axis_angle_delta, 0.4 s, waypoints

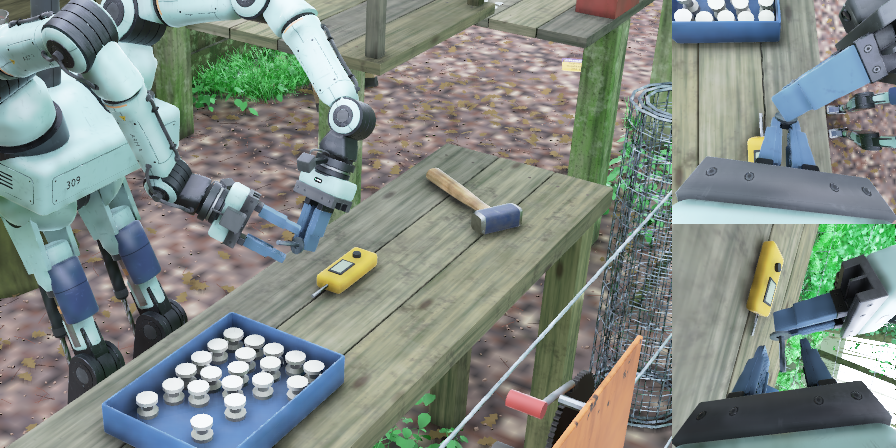R 489 -48 108, 82 37 -43, 27 42 87, 44. L 502 -7 94, -9 -47 -88, -97 23 -2, 13. Camera 1451 -1397 1018, -48 75 -47, 84 55 2

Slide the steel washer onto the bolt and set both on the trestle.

right position: -2.4 -7.1 3.2; gripper: 8.4
left position: -0.9 -0.4 -2.6; rotation: 0.98 -0.18 0.00 12.1; gripper: 0.0
